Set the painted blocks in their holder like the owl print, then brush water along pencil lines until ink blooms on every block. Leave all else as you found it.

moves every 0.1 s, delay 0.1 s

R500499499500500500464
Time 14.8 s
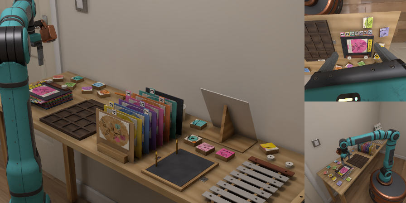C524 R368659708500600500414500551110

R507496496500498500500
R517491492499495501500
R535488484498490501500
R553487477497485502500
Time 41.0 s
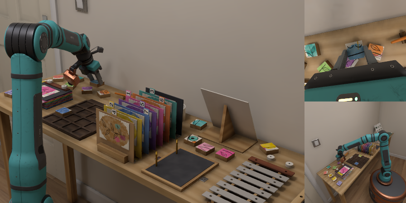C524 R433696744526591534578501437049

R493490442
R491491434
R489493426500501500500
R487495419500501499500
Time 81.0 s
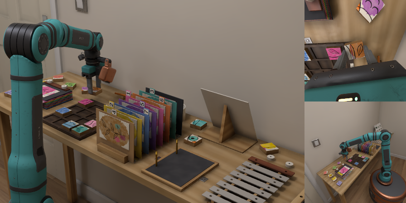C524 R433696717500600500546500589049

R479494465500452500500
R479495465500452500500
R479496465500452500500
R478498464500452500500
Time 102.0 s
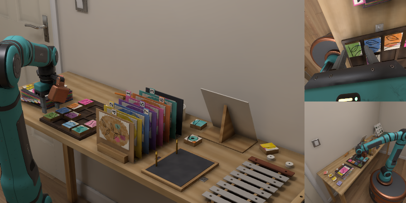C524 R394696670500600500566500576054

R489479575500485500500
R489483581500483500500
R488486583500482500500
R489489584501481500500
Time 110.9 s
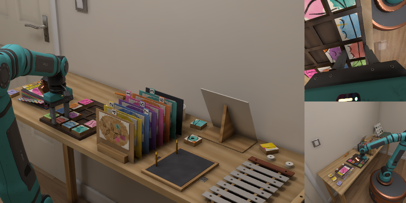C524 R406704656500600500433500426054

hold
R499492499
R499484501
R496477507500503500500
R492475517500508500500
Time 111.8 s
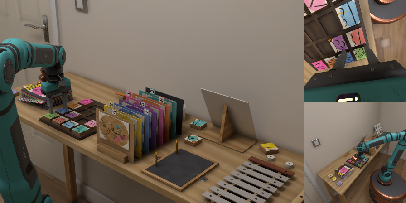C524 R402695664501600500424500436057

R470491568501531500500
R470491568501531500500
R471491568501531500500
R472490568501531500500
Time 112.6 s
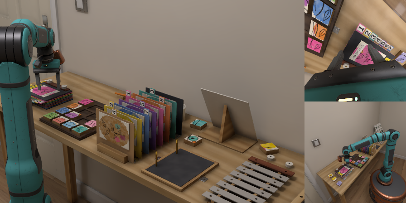C524 R384689709501600500400501499074

R473491569500530499500
R474493569501531499500
R475496569501531500500
R476500567501531501500
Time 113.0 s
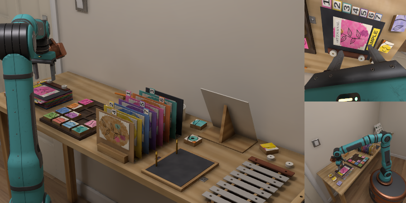C524 R375686732502600499406502533074

R479504560501529501500
R483508551501525501500
R487511541501521501500
R490515533501517501500
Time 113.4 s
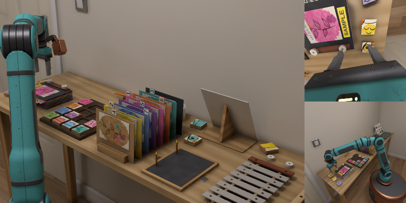C524 R368687753501600499422502562074

R492519526501514501500
R494522519501511501500
R496524513500507500500
R498524507500504500500
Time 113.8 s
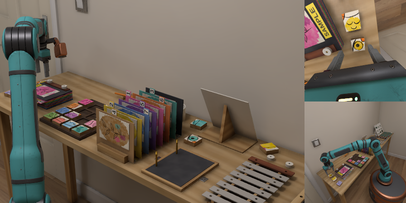C524 R365693762500600500434501575074

R499518504500502500500
hold
hold
hold
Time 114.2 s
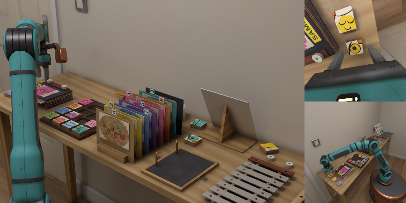C524 R364700765500600499437501577074

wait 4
R501498498
hold
hold
hold
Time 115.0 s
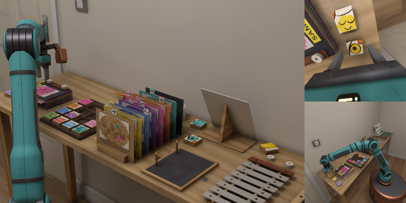C524 R364700765500600499437501577074

hold
R501505499501502500500
R501512499501504500500
R501515498
R500513499
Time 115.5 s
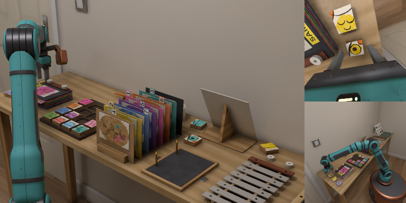C524 R364703765500600500439500579074

R500508499
R500504499500500500460
R500501499500500500460
R500499498500500500460
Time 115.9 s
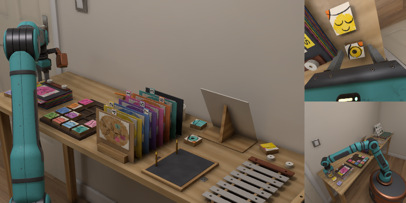C524 R364706765500600500439500579064

R500498499500500500460
R500498499500500500490
R501498499500500500490
R501499499500500500490
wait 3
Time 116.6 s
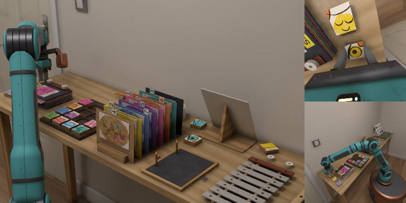C524 R364706765500600500439500579049

hold
R501485497500498501500
R503472494500496501500
R506462490500493501500
R508461487500491500500
R510465484500488500500
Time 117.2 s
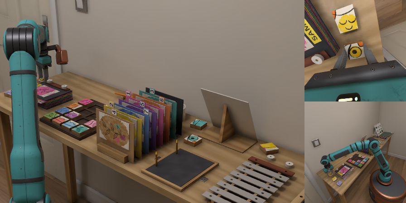C524 R365700763499600500436500577049

R512470481500487500500
R514475479500485500500
R516478477500484500500
R517482476500484500500
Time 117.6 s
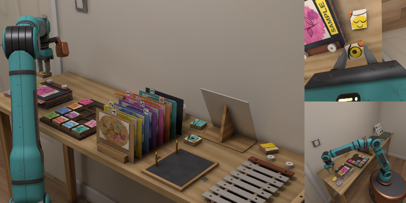C524 R369690758499600500426500568049

R517485474500484500500
R519488472500483500500
R523490468500481500500
R529492460500478500500
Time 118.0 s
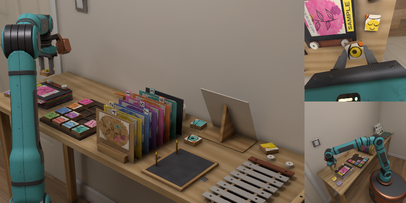C524 R374685750500600499415500553049

R534494453500474500500
R538498446500472500500
R541501443500470500500
R542504441500470500500
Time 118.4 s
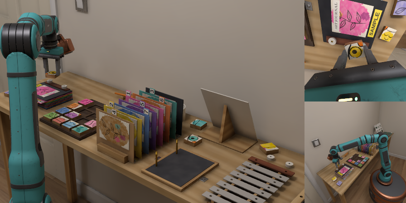C524 R384684737499600499404500528049

R543505441500469500500
R543506441500469499500
R542507441500468499500
R542508441501468500500
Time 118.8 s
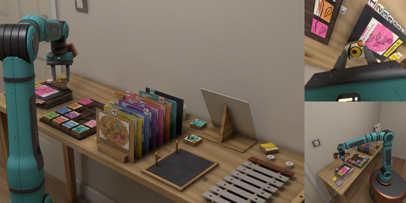C524 R398686718500600499400499494049

R542509441500468500500
R542511441500468500500
R541513442500468499500
R540517444500469500500
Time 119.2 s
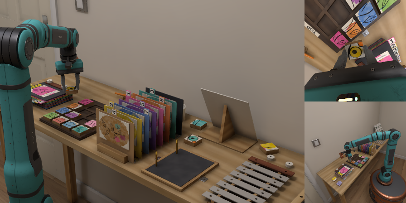C524 R412689699500600500409500459049

R537521448500471500500
R529524458500477500500
R520525471500484499500
R511518484500491499500
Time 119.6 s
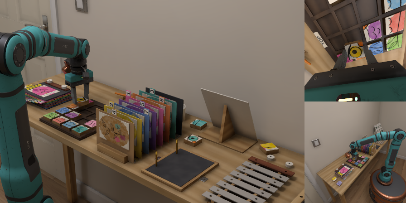C524 R424695682499600500427500431049

R505510492
hold
hold
hold
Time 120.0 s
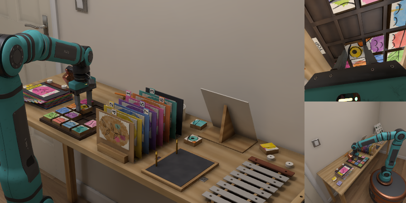C524 R427700678500600500433500426049

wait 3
R500499500
hold
hold
R499501500
R499504500
R499508500
R500509500
